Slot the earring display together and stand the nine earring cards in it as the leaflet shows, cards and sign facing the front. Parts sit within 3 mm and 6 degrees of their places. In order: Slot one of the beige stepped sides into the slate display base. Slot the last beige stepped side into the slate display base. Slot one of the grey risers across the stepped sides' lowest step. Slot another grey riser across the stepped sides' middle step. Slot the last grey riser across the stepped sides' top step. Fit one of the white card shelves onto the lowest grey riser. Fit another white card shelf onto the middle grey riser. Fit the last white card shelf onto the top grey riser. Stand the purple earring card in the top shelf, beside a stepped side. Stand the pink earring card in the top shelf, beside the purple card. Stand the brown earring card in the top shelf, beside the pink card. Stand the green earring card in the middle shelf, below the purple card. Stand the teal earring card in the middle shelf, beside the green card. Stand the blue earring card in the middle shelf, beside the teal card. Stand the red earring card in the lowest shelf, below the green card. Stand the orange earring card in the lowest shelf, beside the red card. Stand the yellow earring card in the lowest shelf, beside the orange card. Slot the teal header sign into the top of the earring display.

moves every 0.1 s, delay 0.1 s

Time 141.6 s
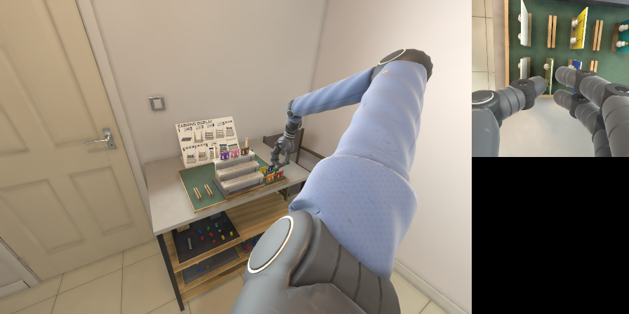C528 R562637484479598501454489588009t500484677i515515678m485515678e608506381 E438528

R501498499
hold
R500499499
R499499499
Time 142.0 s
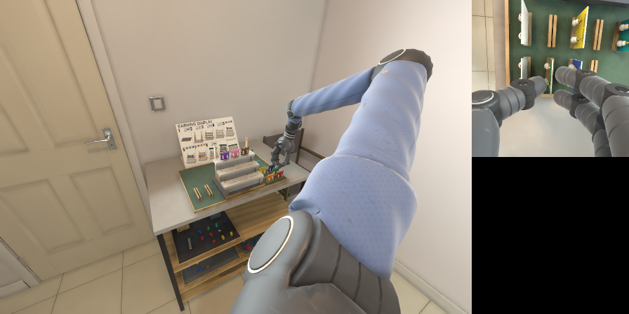C528 R562637484479598502454489588009t500484677i515515678m485515678e608505381 E438528

R499499499
hold
hold
R498505499
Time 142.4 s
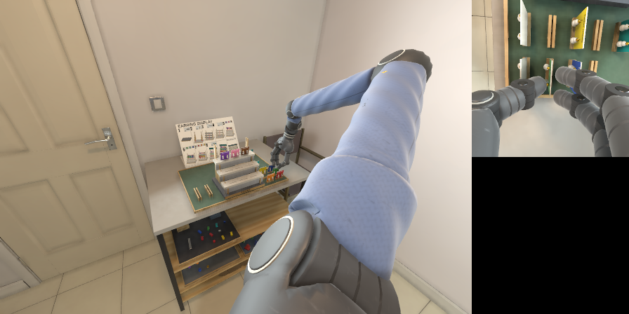C528 R562637484479598502454489588009t500484677i515515678m485515678e608506382 E438528

R496512499
R496514499
R497511499
R498505498
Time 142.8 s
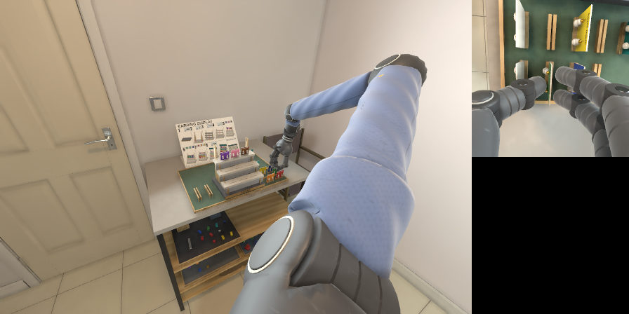C528 R560643484479598502454489588009t500484677i515515678m485515678e607508383 E438528

hold
hold
Rt500504500i500496500m500496500
Rt500505500i500495500m500495500
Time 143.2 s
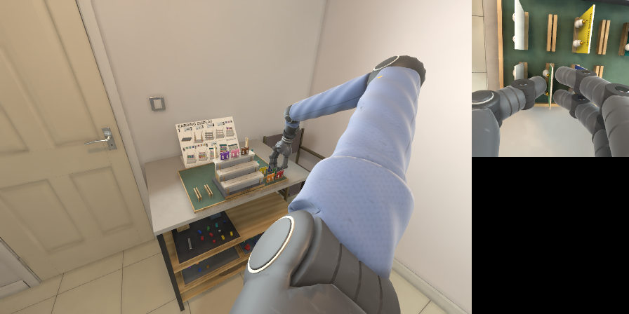C528 R560644484479598502454489588009t500484677i515515678m485515678e607509384 E438528

Rt500505500m500495500
Rt500505500i500495500m500495500
Rt500502500i500498500m500499500
Rt500509496i500493497m500492497
Rt500519489i500485492m500485492
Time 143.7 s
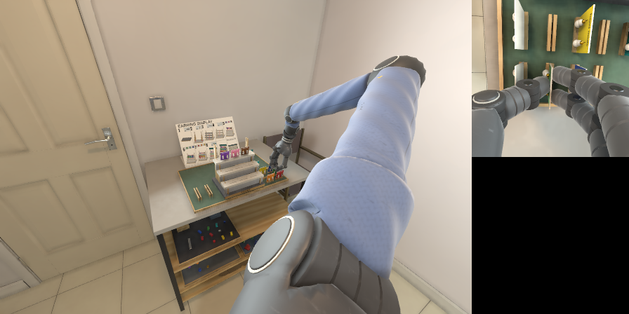C528 R560644484479598502454488588000t500489677i515510678m485510679e608509383 E438528

Rt500527484i500479489m500478489
Rt500525485
Rt500525486
hold
hold
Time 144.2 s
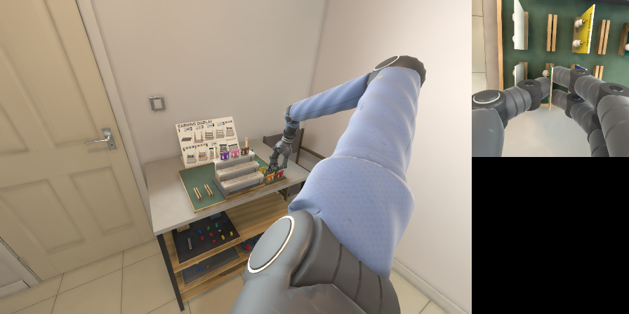C528 R560644484479598502454488588000t500491675i515509677m485509677e608509383 E438528

R501498499
hold
hold
R500498498
hold
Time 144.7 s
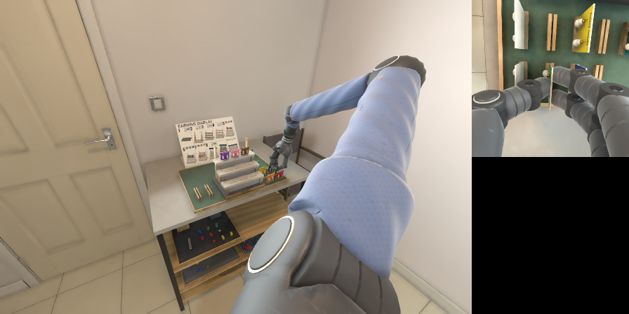C528 R560644484479598502454488588000t500491675i515509677m485509677e608509383 E438528

R500495498
R500490498e495497503
R497484495501499500500e498493499
R491479490502498500500
